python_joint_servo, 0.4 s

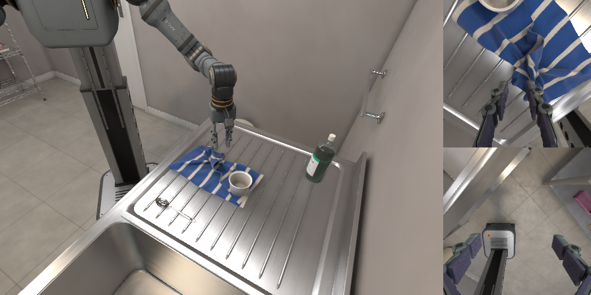R joints 56 0 59 0 -116 0, 641 -216 201, 0 0 -100, 0 -100 0, 106. L joints 12 42 95 41 -102 1, 478 421 80, 6 2 -100, -3 -100 -3, 30. Torso joints 829. Camera 1059 226 601, -71 24 -67, 28 96 5
right.servo_j([0.986, 0.000, 1.036, 0.000, -2.021, 0.000])
right.gripper.move(0.106)
left.servo_j([0.204, 0.725, 1.661, 0.710, -1.783, 0.020])
left.gripper.move(0.030)
torso.move(0.829)

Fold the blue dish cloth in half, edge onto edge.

left.servo_j([0.194, 0.779, 1.601, 0.815, -1.735, -0.237])
left.gripper.move(0.032)
